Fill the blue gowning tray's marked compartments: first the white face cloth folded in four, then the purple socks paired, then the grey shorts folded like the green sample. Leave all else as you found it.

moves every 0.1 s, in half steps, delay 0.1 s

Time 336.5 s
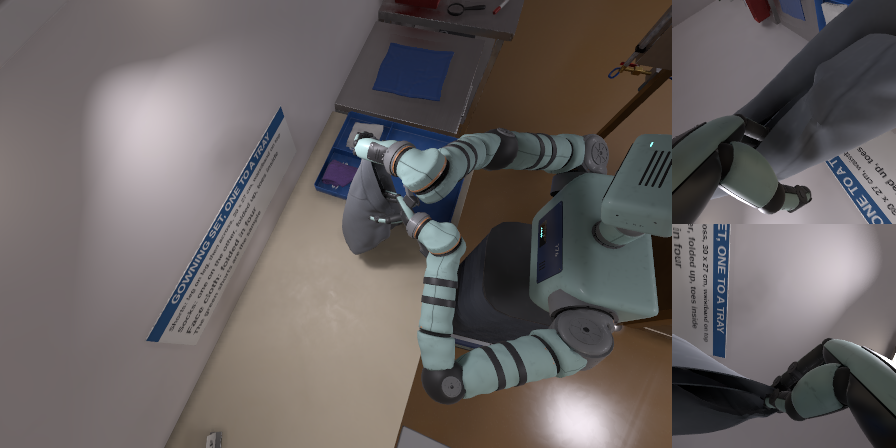C566 R506640362500558582403479515000t515534605i518541605m504536604e578656362 L508687343405529513487503401030t513482605i518439606m504440606e541688244

hold
hold
hold
hold
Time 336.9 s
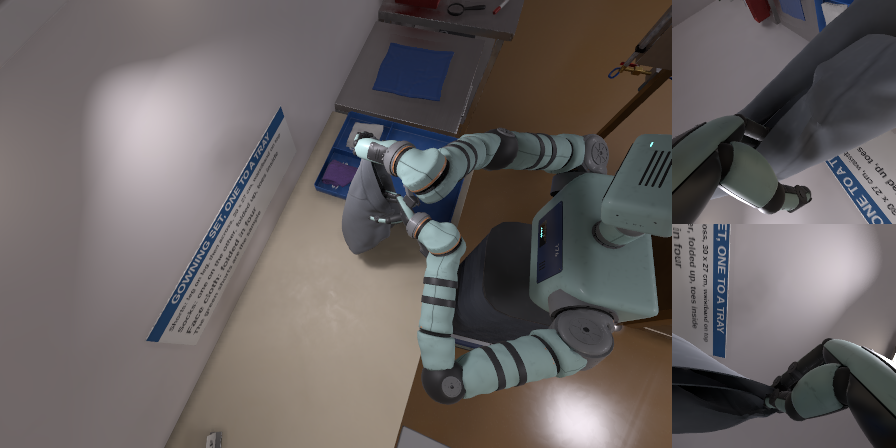C566 R506640362500558582403479515000t515534605i518541605m504536604e578656362 L508687343405529513487503401030t513482605i518439606m504440606e541688244

hold
L507502501
L509506500499498498500
L509510500501496497500
L511514499501494497500
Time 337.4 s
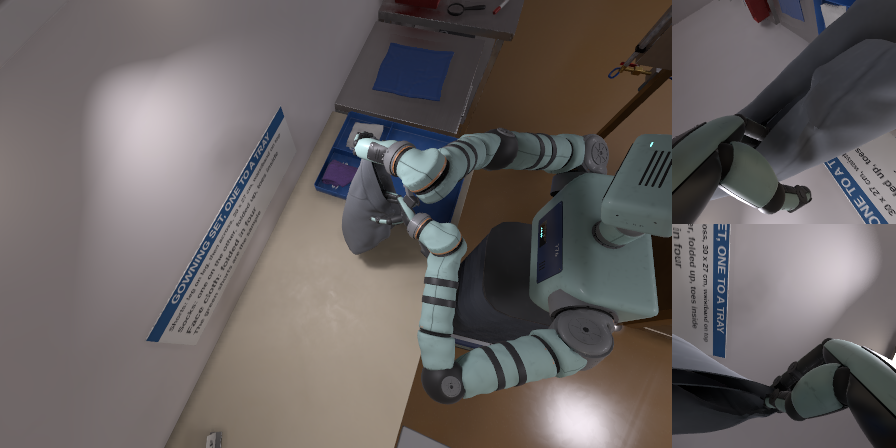C566 R506640362500558582403479515000t515534605i518541605m504536604e578656362 L509688343405530512489503401030t513482605i518439606m504440606e541689244

L513518500499494498500
L513520500499494498500
L513518500501492497500
L514518497501492497500
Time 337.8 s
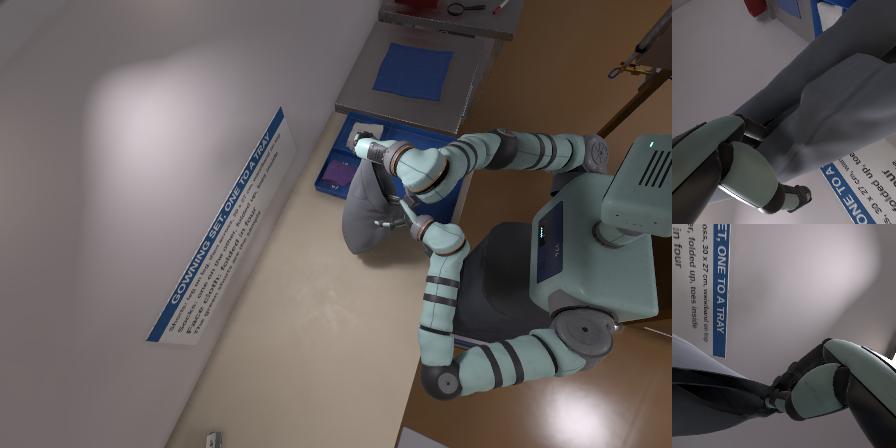C566 R506640362500558582403479515000t515534605i518541605m504536604e578656362 L511693342405531507494504400030t513482605i518439606m504440606e541692246

L514520497498492496500
L513522500498492496500
L513520500501492497500
L515520499501492497500
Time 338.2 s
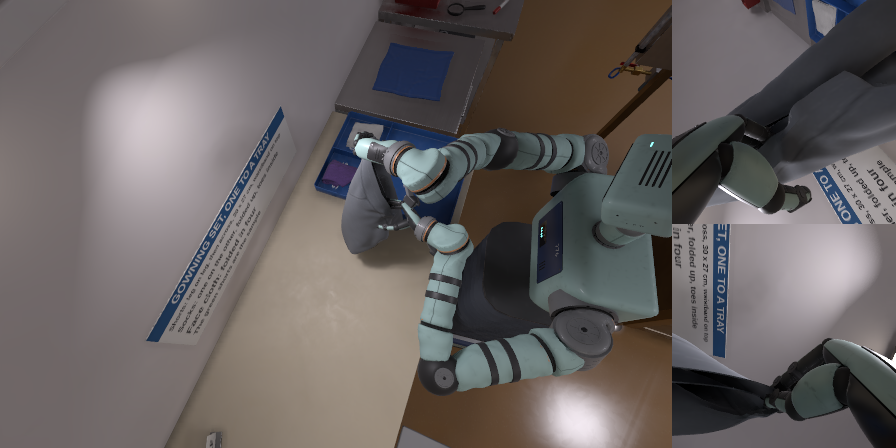C566 R506640362500558582403479515000t515534605i518541605m504536604e578656362 L514699341406534501500504400030t513482605i518439606m504440606e540695248

L515520499501492497500
L513520500501492497500
L513520500501490497500
L514520502501490497500
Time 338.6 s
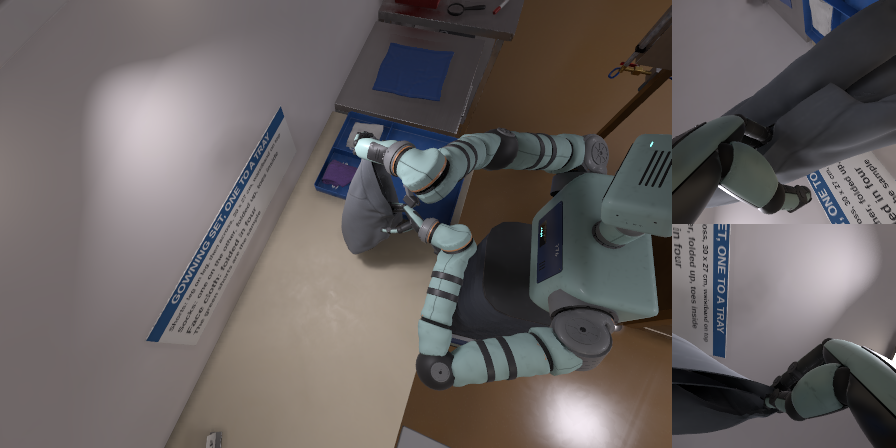C566 R506640362500558582403479515000t515534605i518541605m504536604e578656362 L516704341407536495507505400030t513482605i518439606m504440606e540699250

L513520500502492499500
L512520501502492499500e500512513
L512518501502492499500
L511516504502494499500
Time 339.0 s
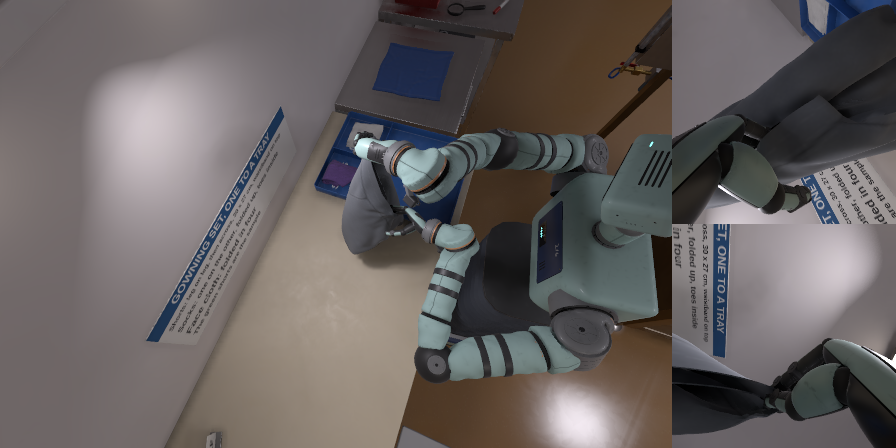C566 R506640362500558582403479515000t515534605i518541605m504536604e578656362 L518709341408537490513506401030t513482605i518439606m504440606e540703253

L509512505502494499500
L507508501
L507504501500498500500
hold
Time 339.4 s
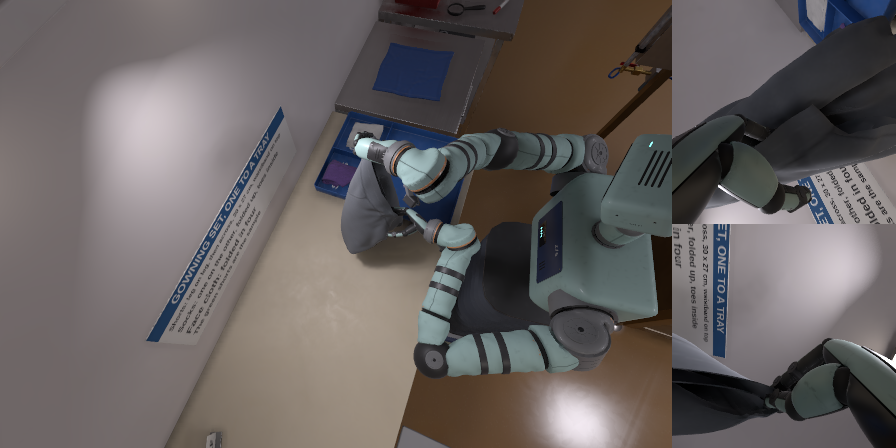C566 R506640362500558582403479515000t515534605i518541605m504536604e578656362 L519712341408538488516507402030t513482605i518439606m504440606e540705255

L503496501
hold
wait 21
L504502503500498500500t500499500
L504506505502498499500i500502500m500501500
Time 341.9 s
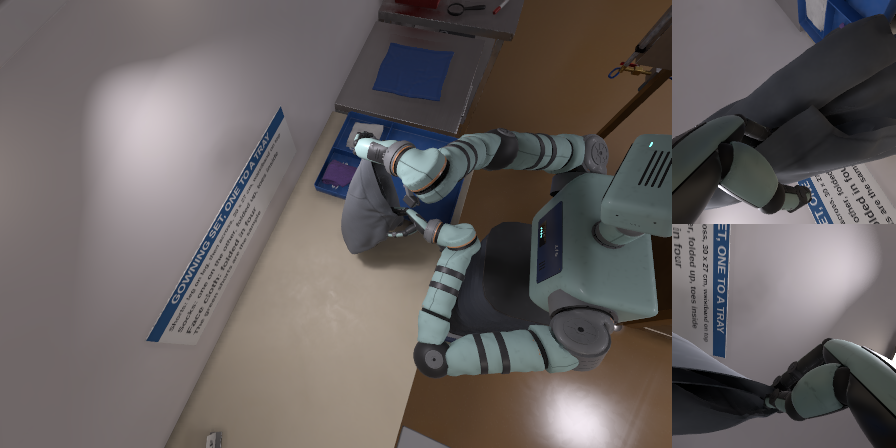C566 R506640362500558582403479515000t515534605i518541605m504536604e578656362 L519712341408538487516507402030t513482605i518439606m504440606e540706255

L505508506504498498500t500498500
L507512505504496498500t500497500i500502500m500502500
L507514505504494498500t500493499i500504499m500503499
L506516508504494498500t500497500i500502500m500503500
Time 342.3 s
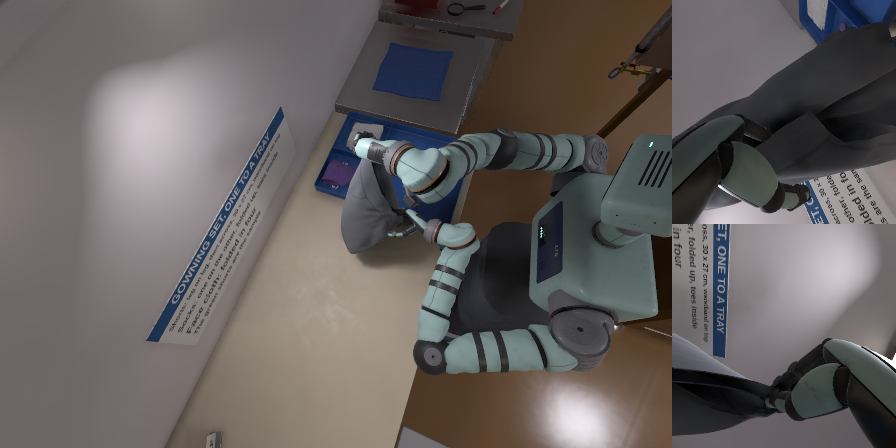C566 R506640362500558582403479515000t515534605i518541605m504536604e578656362 L519715342409539486519509402026t513480605i518442606m504441605e541709257

L506516508504496498500t500493498i500505499m500503499
L506516508505496497500t500499500i500501500m500502500
L506518508505494497500t500496499i500503499
L508516507504494498500t501490497i500506498m500503499
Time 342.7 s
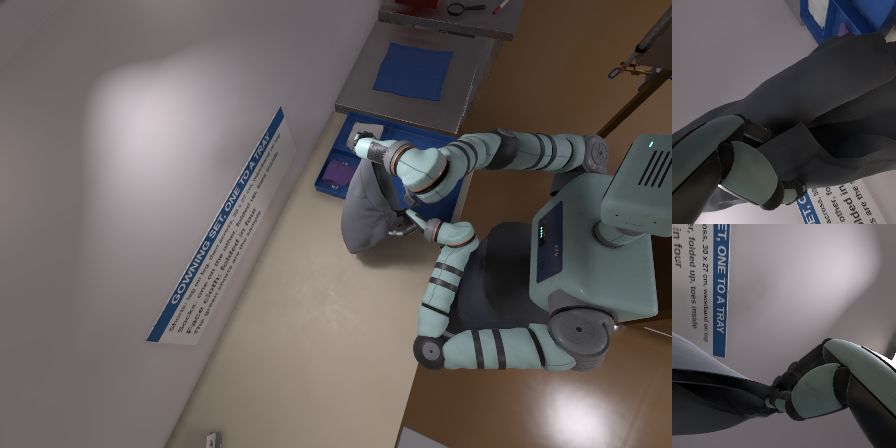C566 R506640362500558582403479515000t515534605i518541605m504536604e578656362 L520719343411542483523512404017t513475604i518445605m504444605e542714260

L507514505504496498500t500498500i500501500m500501500
L505514506504496498500t501490497i500506499m500504499
L505510506504496498500t502482493i499512496m500507498
L504506505t502481492i499513495m500508497
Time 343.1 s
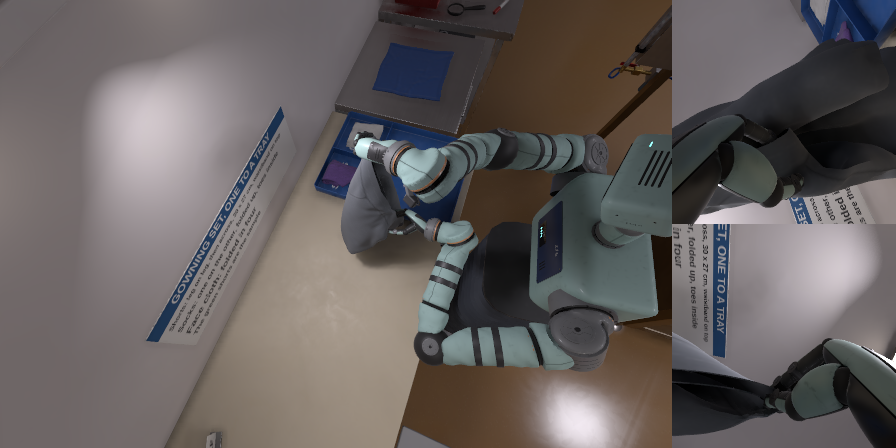C566 R506640362500558582403479515000t515534605i518541605m504536604e578656362 L521723344412544481527514405004t514466602i518451604m504448604e543717262

Lt501491497i500507498m500504499
Lt500496499i500505499m500501500
L504498500t500499500i500503500m500500501
Lt500501501
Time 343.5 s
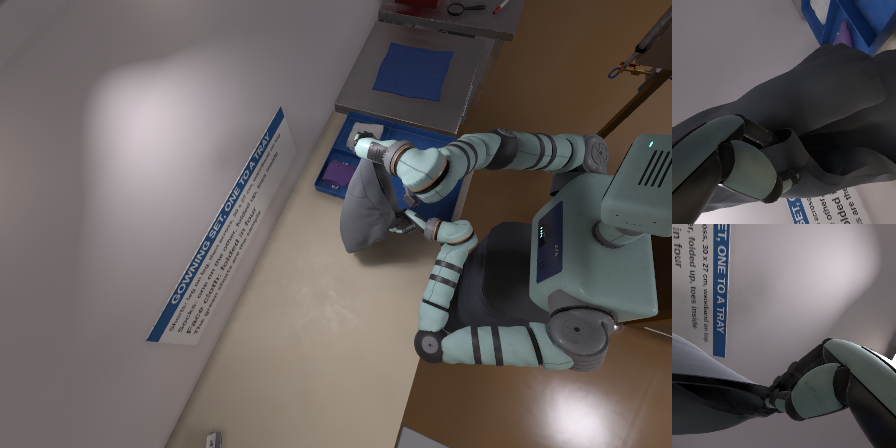C566 R506640362500558582403479515000t515534605i518541605m504536604e578656362 L521724345412544481528515405000t514464602i518452604m504451604e543718262

Lt499502501i500501500
Lt499502501
Lt500502501
Lt500503501i500499501m500500501
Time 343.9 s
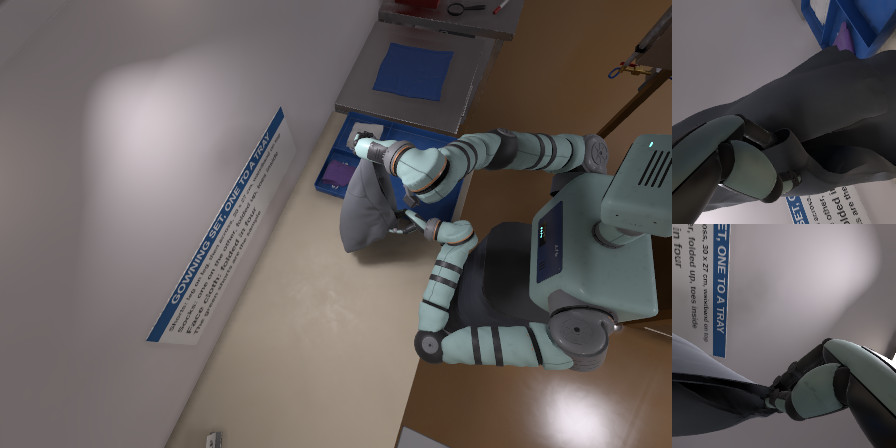C566 R506640362500558582403479515000t515534605i518541605m504536604e578656362 L521724345412544481528515405002t513466603i517452604m504451604e543718262

hold
hold
hold
hold
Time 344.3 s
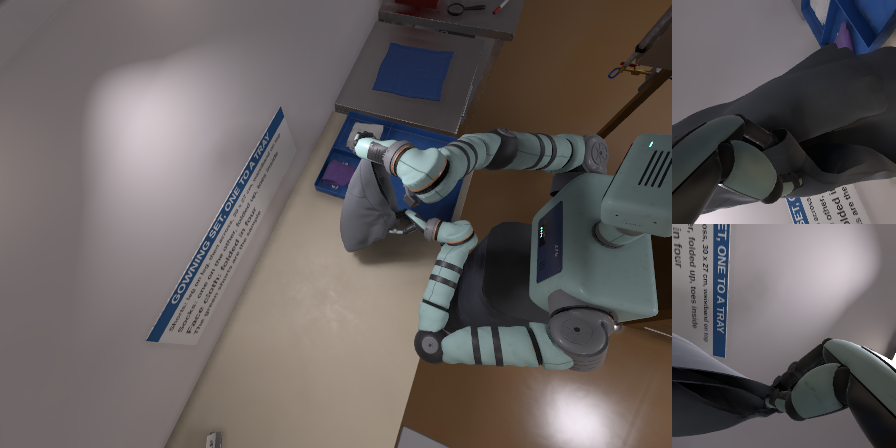C566 R506640362500558582403479515000t515534604i518541605m504536604e578656362 L521724345412544481528515405005t513469604i518451605m504451605e543718262

hold
hold
hold
hold
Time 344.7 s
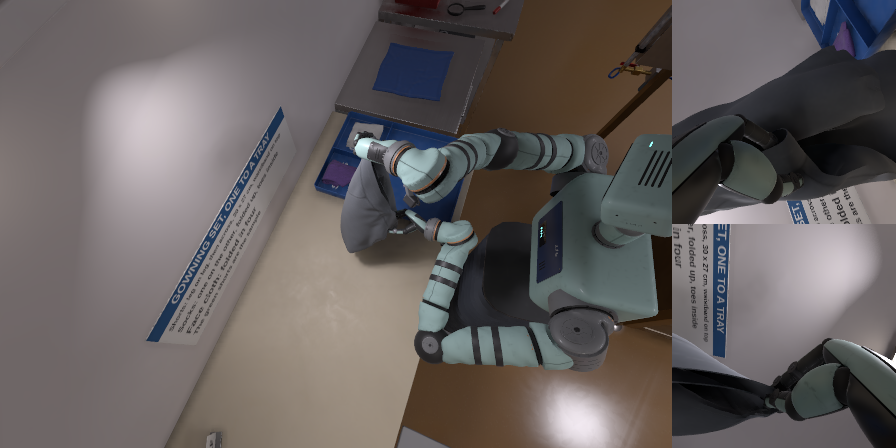C566 R506640362500558582403479515000t515534604i518541605m504536604e578656362 L521724345412544481528515405005t513469604i518451605m504451605e543718262

hold
hold
hold
hold
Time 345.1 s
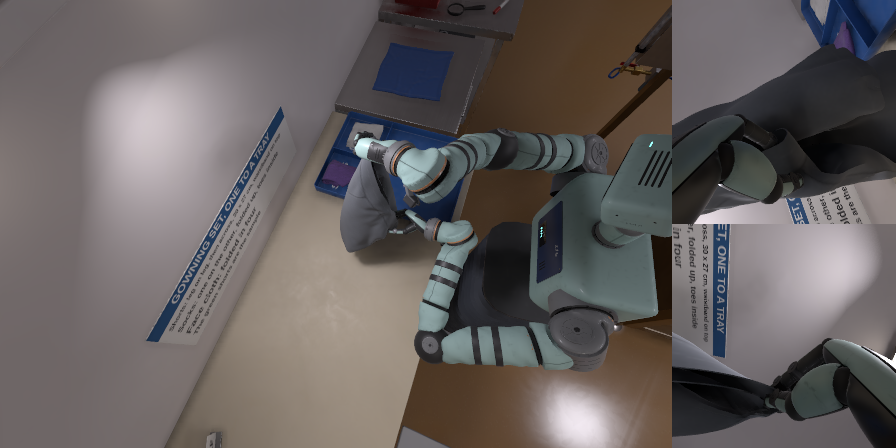C566 R506640362500558582403479515000t515534604i518541605m504536604e578656362 L521724345412544481528515405005t513469604i518451605m504451605e543718262

hold
hold
hold
hold
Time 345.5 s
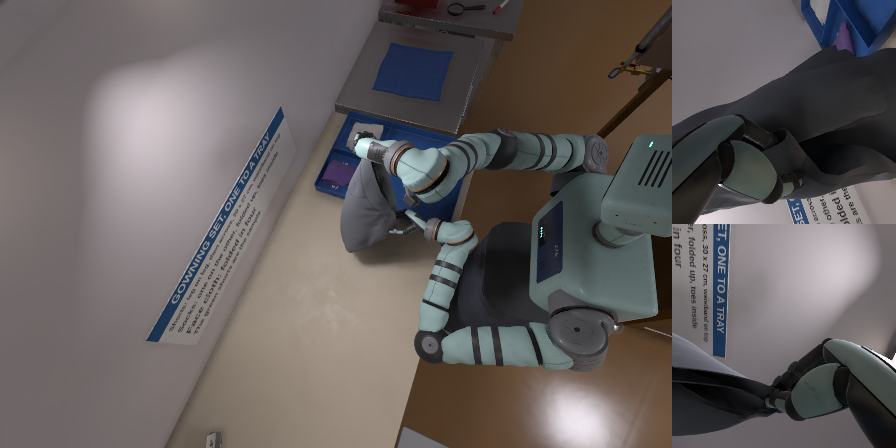C566 R506640362500558582403479515000t515534604i518541605m504536604e578656362 L521724345412544481528515405005t513469604i518451605m504451605e543718262

hold
hold
hold
hold
hold
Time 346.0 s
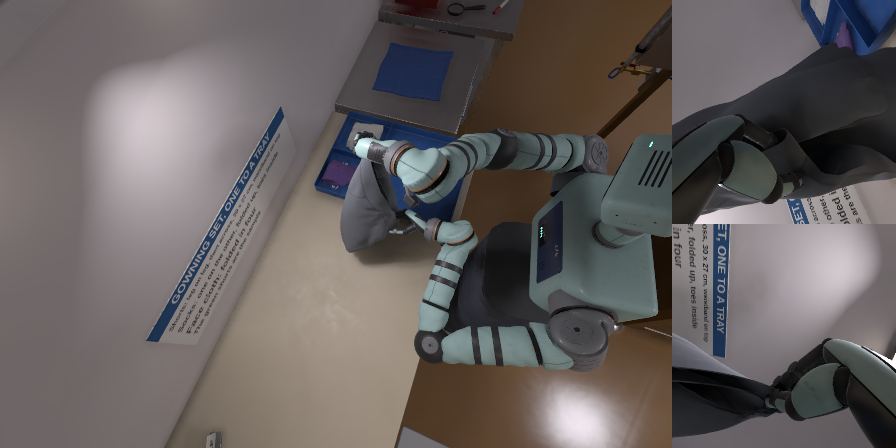C566 R506640362500558582403479515000t515534604i518541605m504536604e578656362 L521724345412544481528515405005t513469604i518451605m504451605e543718262

hold
hold
hold
hold
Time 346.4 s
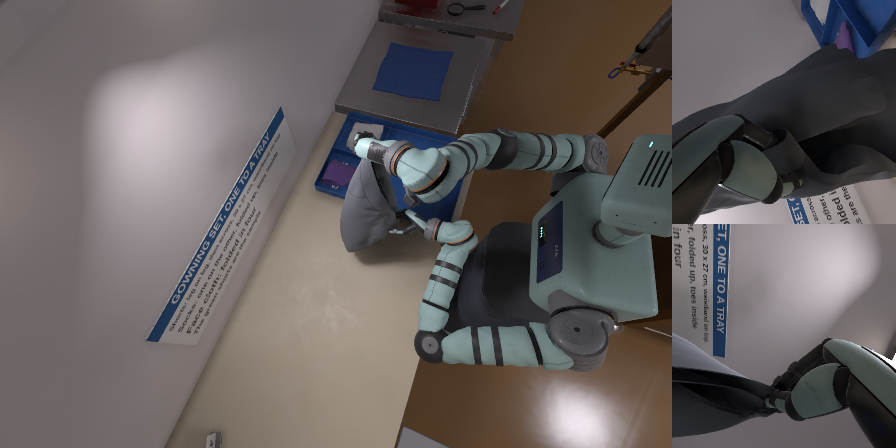C566 R506640362500558582403479515000t515534604i518541605m504536604e578656362 L521724345412544481528515405005t513469604i518451605m504451605e543718262

hold
hold
hold
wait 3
L504498503504498500500
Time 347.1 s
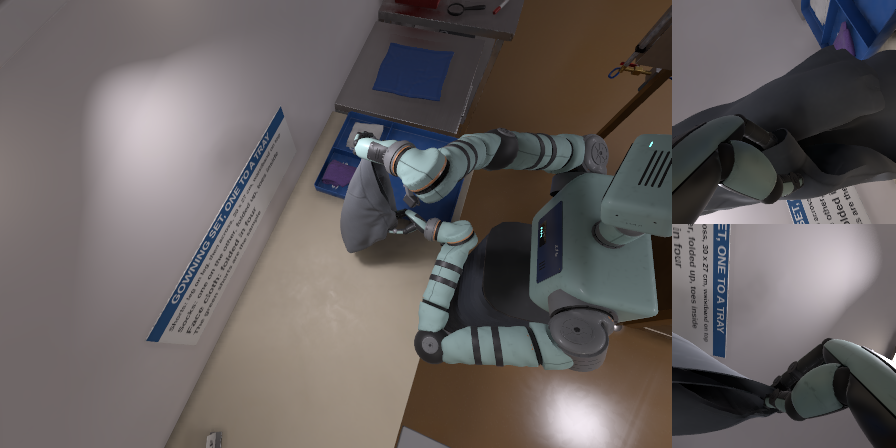C566 R506640362500558582403479515000t515534604i518541605m504536604e578656362 L521724345412544481528515405005t513469604i518451605m504451605e543718262

L506498504507496501500
L508500503507494501500
L508500503510494502500e503508505
L507502505514494502500
